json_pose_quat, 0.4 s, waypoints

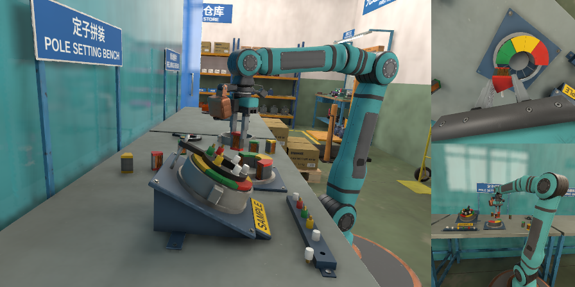R 401 310 137, 0 0 -100, -90 44 0, 37. Base. Camera 139 1193 321, 35 -91 -23, -93 -37 6
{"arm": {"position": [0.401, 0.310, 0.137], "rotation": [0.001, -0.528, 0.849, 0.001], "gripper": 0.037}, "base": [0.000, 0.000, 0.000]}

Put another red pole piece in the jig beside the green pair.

{"arm": {"position": [0.400, 0.308, 0.115], "gripper": 0.026}}
